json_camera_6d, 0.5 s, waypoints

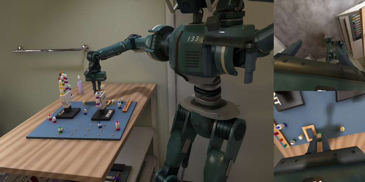R -228 7 1482, 6 95 31, -98 0 17, 16. L 226 -43 647, 7 95 32, -58 -22 78, 110. Base. Camera 552, -7 -95 -32
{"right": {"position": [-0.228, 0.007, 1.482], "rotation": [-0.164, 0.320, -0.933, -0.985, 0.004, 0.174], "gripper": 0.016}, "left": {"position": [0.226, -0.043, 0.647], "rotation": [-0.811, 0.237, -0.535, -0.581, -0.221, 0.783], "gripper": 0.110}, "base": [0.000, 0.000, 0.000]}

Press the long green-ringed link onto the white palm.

{"right": {"position": [-0.210, -0.072, 1.372], "rotation": [-0.162, 0.322, -0.933, -0.985, 0.008, 0.174], "gripper": 0.000}, "left": {"position": [0.226, -0.044, 0.647], "rotation": [-0.811, 0.237, -0.534, -0.581, -0.221, 0.783], "gripper": 0.110}, "base": [0.000, 0.000, 0.000]}
